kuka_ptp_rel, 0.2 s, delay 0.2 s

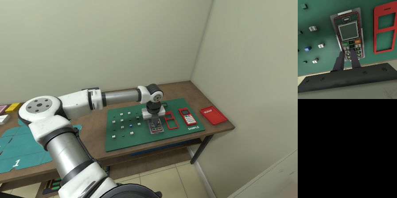R joints -31 102 93 123 81 81 99, 589 -206 46, -1 0 -100, -18 -98 0, 20. Torso joints 568. Base. Camera 248 -34 568, 69 -30 -66, -40 -92 0

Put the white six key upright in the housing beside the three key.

PTP_REL {A1 -4.50, A2 -0.15, A3 -0.34, A4 -0.76, A5 -0.14, A6 0.52, A7 5.19}
GRIP(23.1)
